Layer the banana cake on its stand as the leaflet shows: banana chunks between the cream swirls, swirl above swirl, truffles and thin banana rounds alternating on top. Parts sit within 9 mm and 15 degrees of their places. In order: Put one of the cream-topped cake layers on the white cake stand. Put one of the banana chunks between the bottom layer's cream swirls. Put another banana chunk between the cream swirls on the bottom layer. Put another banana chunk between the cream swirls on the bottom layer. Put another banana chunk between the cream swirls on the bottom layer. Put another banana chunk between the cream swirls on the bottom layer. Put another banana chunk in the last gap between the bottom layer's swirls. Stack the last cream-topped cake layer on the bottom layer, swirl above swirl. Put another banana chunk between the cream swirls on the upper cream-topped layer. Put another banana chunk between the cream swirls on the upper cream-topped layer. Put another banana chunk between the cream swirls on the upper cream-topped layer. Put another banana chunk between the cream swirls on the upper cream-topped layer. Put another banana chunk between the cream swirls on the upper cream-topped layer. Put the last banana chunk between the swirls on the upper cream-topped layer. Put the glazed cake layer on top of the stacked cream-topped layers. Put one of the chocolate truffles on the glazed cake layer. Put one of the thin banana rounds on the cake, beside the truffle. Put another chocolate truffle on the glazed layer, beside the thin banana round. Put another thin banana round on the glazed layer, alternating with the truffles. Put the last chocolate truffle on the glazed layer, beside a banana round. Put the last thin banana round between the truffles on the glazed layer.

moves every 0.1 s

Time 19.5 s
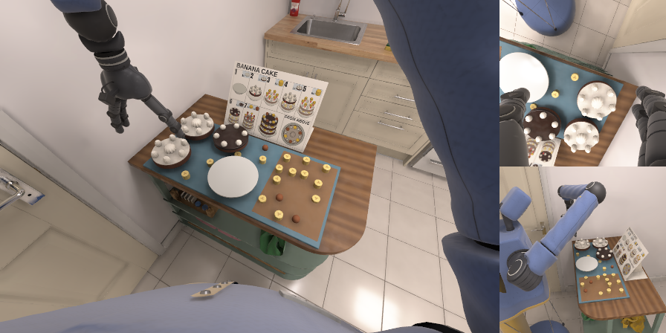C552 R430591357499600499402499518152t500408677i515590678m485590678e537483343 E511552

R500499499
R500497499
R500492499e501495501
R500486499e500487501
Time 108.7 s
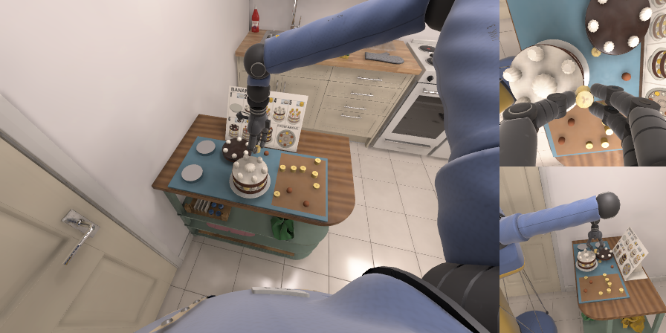C551 R509649396500600500541500591019t500479676i515520678m485520678e605518369 E492551

R486503492499496500500e489500504
R493505495500499500500e494506503
R497503497e498506502
hold
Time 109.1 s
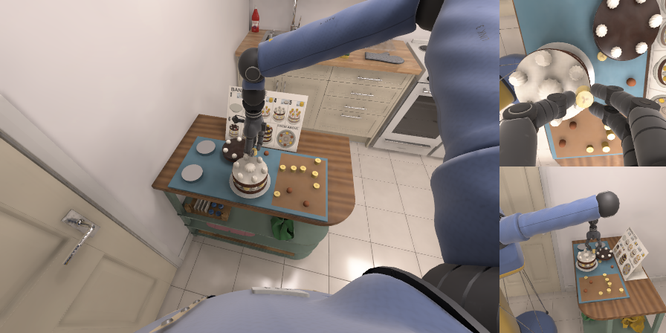C551 R506651395500600500538500592019t500479676i515520678m485520678e601519371 E492551

hold
hold
R498504498
R498510498
R498514499
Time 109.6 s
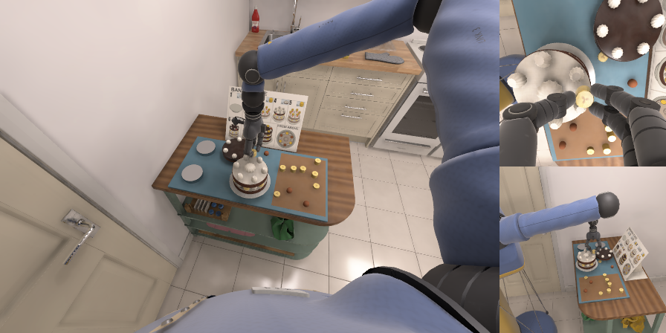C551 R506653395500600500539500592019t500479676i515520678m485520678e600520371 E492551

R499515499
R499511498
R499506498501499501500
hold
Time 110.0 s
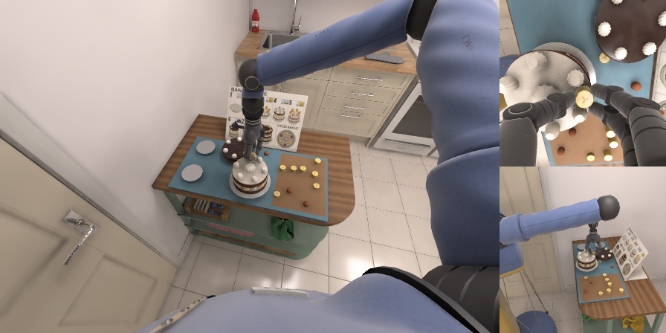C551 R506659395500600500538500592019t500479676i515520678m485520678e600524372 E492551

R500499498500500500500
hold
hold
R498499499t500503499i500497499m500497499
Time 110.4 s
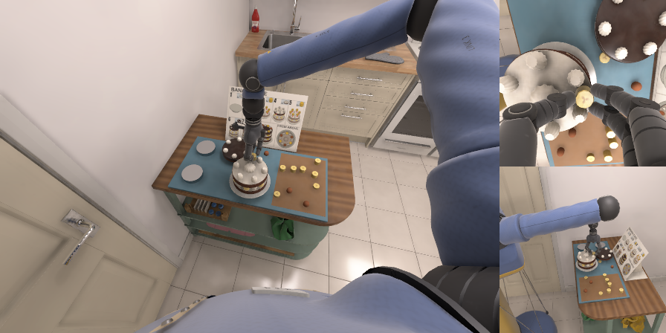C551 R506659395500600500538500592019t500479676i515520678m485520678e600524372 E492551

Rt500501500i500499500m500499500
Rt500499500i500501500m500501500
Rt500498500i500502500m500502500
Rt500498500i500503500m500503500
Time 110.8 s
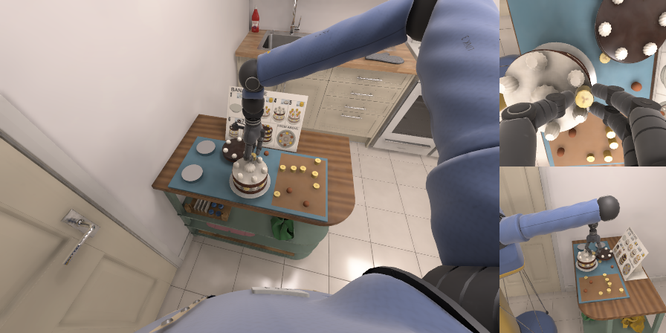C551 R506659395500600500538500592023t500477676i515522678m485522678e600524372 E492551

hold
R500498499
R499493499m500501500
R500486499t500499500
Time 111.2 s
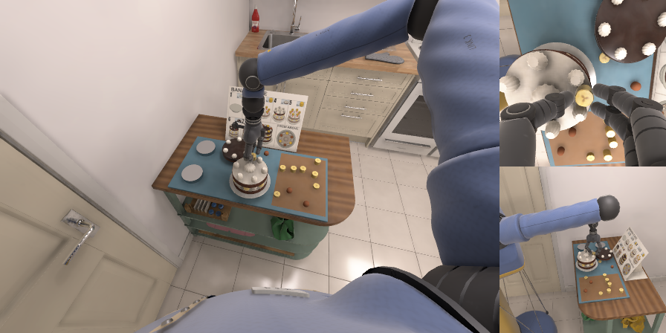C551 R506657394500600500538500592025t500476676i515524678m485524678e600524372 E492551

R506479500500501499500
R516476502500503499500t500499500i500501500
R532484506500507500500t500499500
R546495510500512500500e541499484
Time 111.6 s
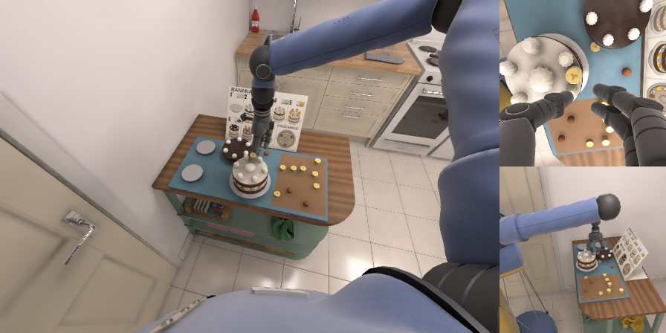C551 R517650397500600500545500589027t500475676i515524678m485524678e609519368 E492551

R552504511500515500500e540506484
R551509510500515500500e539511484
R550512510500515500500e536512484
R550514510500516499500
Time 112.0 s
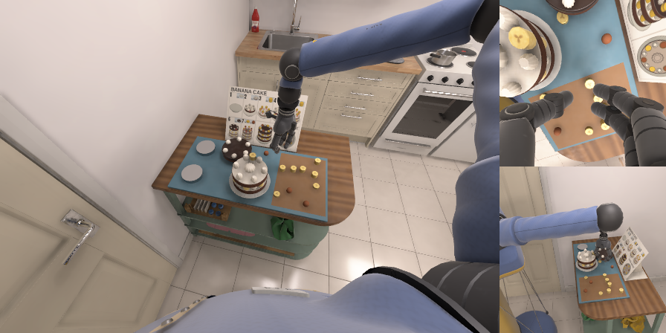C551 R540655402500600500565501576027t500474676i515524678m485524678e626522360 E492551

R550515510500516499500
R549516510500515500500
R549517510501515500500
R549519510501516499500
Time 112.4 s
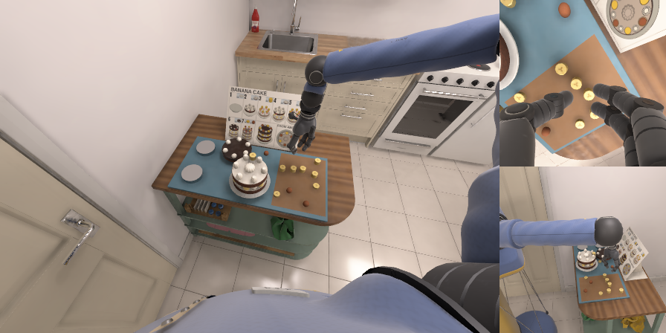C551 R562663407499600500581501558027t500474676i515524678m485524678e640528353 E492551

R548521509500516499500e523513485
R546522509501515499500
R542522509501514499500
R537523507501513500500
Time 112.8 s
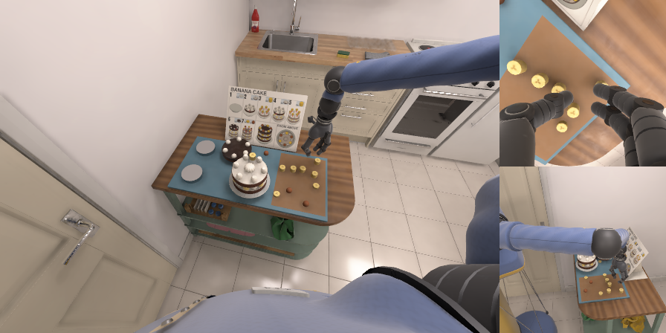C551 R582673412500600499592500538027t500474676i515524678m485524678e649535346 E492551

R528521505501510500500
R520519503501506499500
R510513502501503499500
R504508500
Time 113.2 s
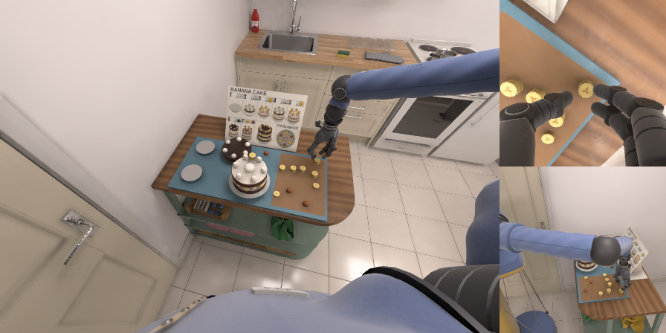C551 R589682414500600500595500530028t500474676i515525678m485524678e652540344 E492551

R501503499
hold
hold
R500504500500501500500t500496500i500504500m500505500
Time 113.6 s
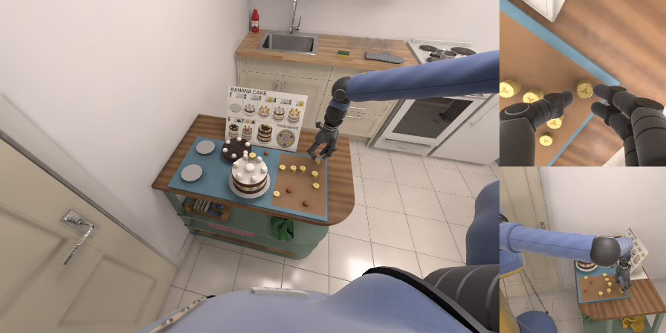C551 R590682414500600500595500530028t500474676i515525678m485524678e652541344 E492551

R501509501t500494500i500506500m500507500
R501513500
R500514499t500497500m500503500
R499510499
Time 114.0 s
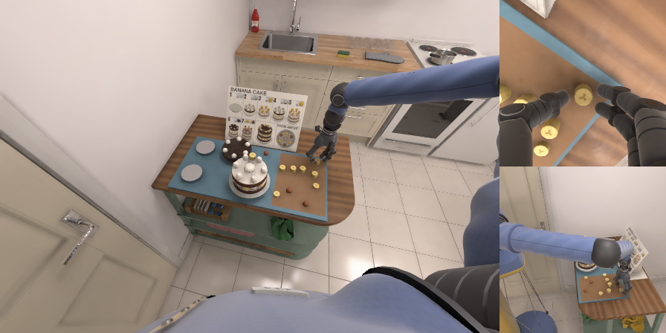C551 R591689414500600499596500529039t500468676i515530678m485530678e651544345 E492551

R499504499
R499501499e498501502
Re498499502
hold
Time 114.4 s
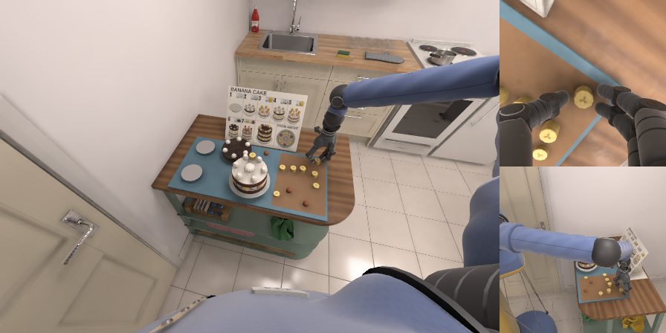C551 R591690414500600500596500529040t500468677i515530678m485530678e651544346 E492551

hold
Rt500508500i500492500m500491500
Rt500512500i500488500m500488500
Rt500512500i500488500m500488500
Rt500502499i500498499m500498499
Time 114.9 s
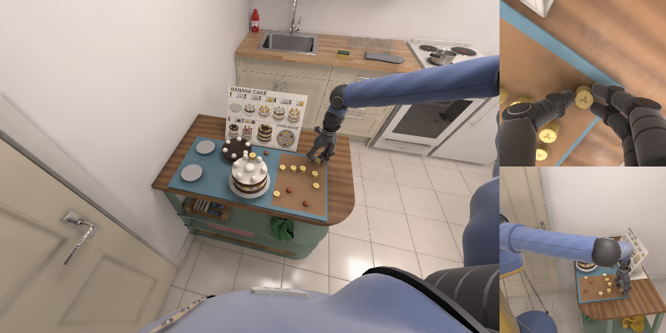C551 R591690414500600500596500529023t500477677i515522678m485522678e651544346 E492551

Rt500504498i500498499m500496498
Rt500507497i500496498m500494497
R499496499t500508497
R499491498i500495498m500493498
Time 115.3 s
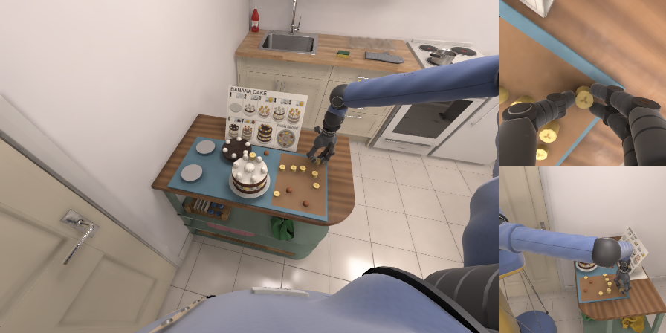C551 R591690414500600500596500529020t500478676i515520678m485521678e651544346 E492551

R494484496t500507498
R485479493t500504499i500497499m500495499
R474476489
R466474486500500500500
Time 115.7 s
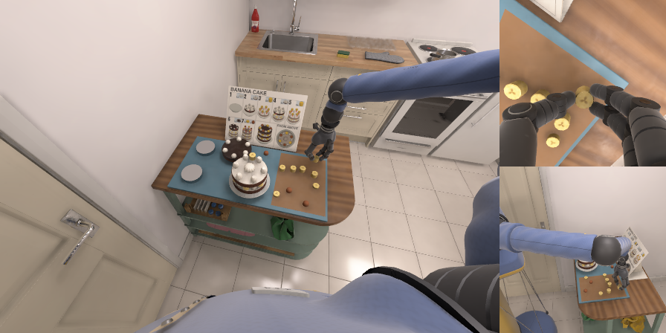C551 R585682412500600500596500529019t500478676i515520677m485521678e651540346 E492551

R461473485
R460475483e487489510
R459476483t500506498m500494498e485488511
R459476483t500505499m500495499
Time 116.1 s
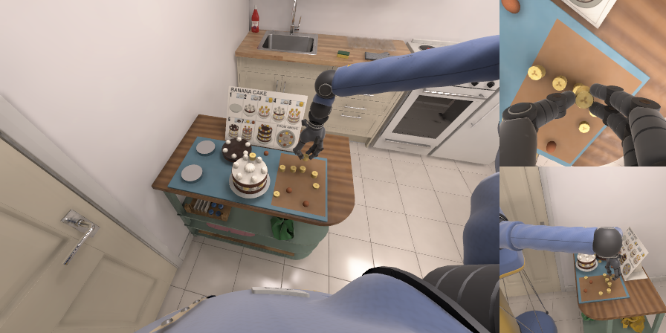C551 R570672406500600501596500529020t500478676i515520677m485521678e646535349 E492551

R459478482t500505498m500494498
R458477482t500506498i500496499
R458478482i500497499
R458479482500501500500t500505498m500495498e477489514
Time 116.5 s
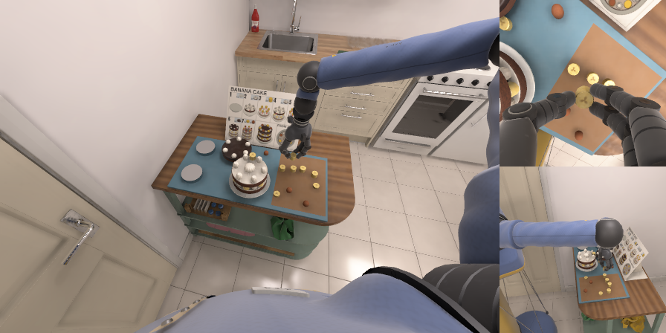C551 R549661397500600501596500529019t500479676i515520677m485521678e638530355 E492551

R458480482t500506498m500494498
R457480482t500505498m500495498
R458482483t500504499i500498500m500495499
R461484484
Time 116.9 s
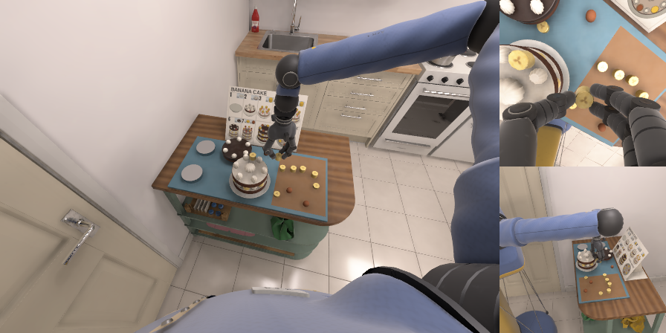C551 R531653390500600501596500528019t500479676i515520677m485521678e626526361 E492551

R466488485e477494511
R472492488e481496509
R479496491e485500507
R486500493t500506498i500497499m500494498e491503505
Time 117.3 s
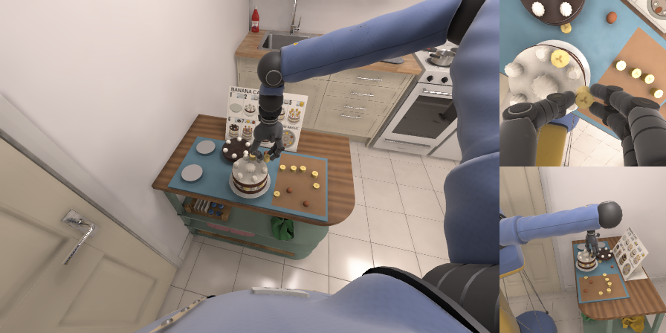C551 R519650385500600501596500528020t500478676i515520678m485521678e616524366 E492551

R493501496e498503502
R497499498500500501500
hold
hold
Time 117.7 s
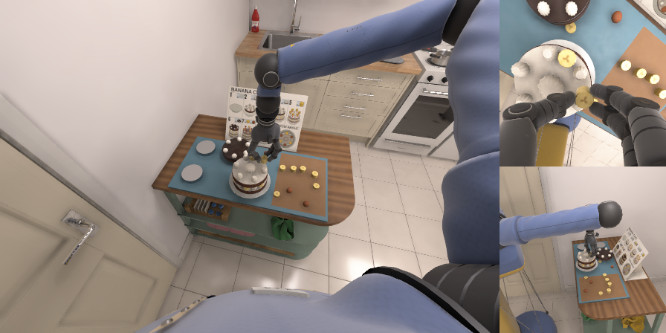C551 R517651384499600500596500528019t500478676i515520678m485521678e615524366 E492551

hold
R499505499
R499511499499500499500
R499514499
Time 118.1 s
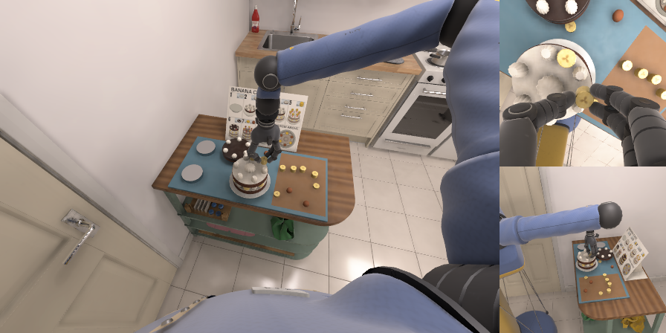C551 R517653384500600500596500528019t500479676i515520678m485521678e614526367 E492551

R499515499
R499511498501500500500
R499505498
R499501498
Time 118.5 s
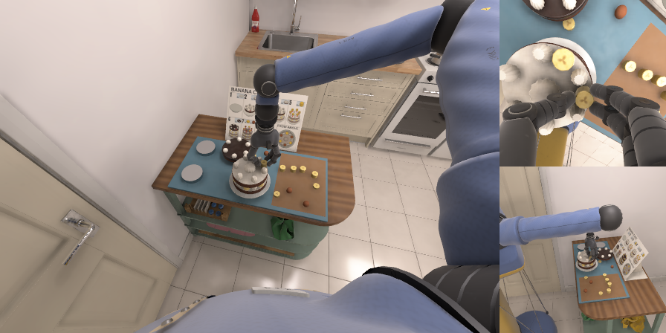C551 R517658384500600500596500528019t500479676i515520678m485521678e614529368 E492551

hold
hold
Rt500503499i500498499m500497499
R499499499t500499500i500499500m500499500
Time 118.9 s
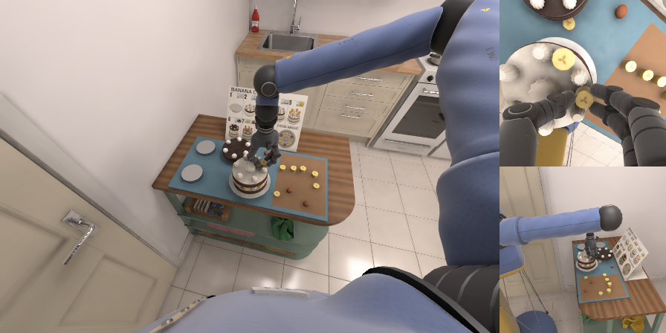C551 R517659384500600500596500528020t500478676i515520678m485521678e614529368 E492551

Rt500498500i500502500m500502500
Rt500498500i500503500m500503500
hold
Rt500499500
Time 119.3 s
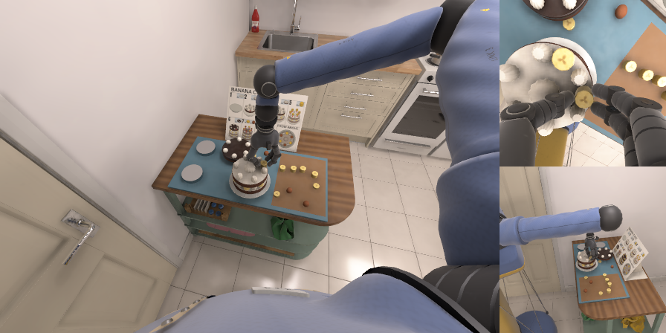C551 R517659384500600500596500528025t500476676i515522678m485524678e614529368 E492551

R499496499i500501500
R499491499i500501500
R501482499t500499500i500501500
R505474499500501500500
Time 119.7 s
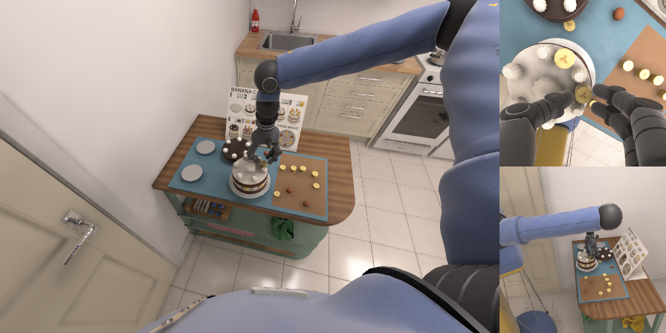C551 R518654384500600500596500528026t500475676i515523678m485524678e615527367 E492551

R517477501500502500500e521486488
R535490504499504500500e532495483
R545502505499506500500e540505480
R548512505500507500500e539513480
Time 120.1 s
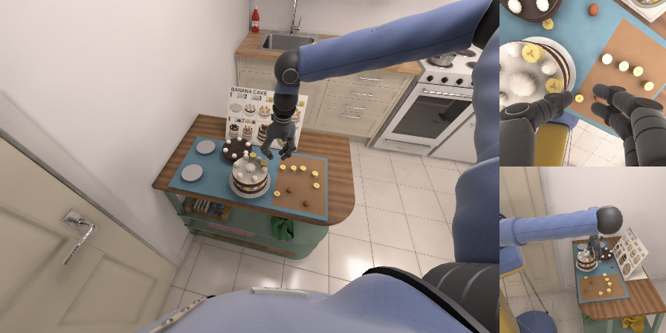C551 R534651386499600499598501521027t500475676i515524678m485524678e628524360 E492551

R546518505500508499500e536514481
R544521504500507499500e533515481
R542521504501507500500e531515480
R543522504501507500500
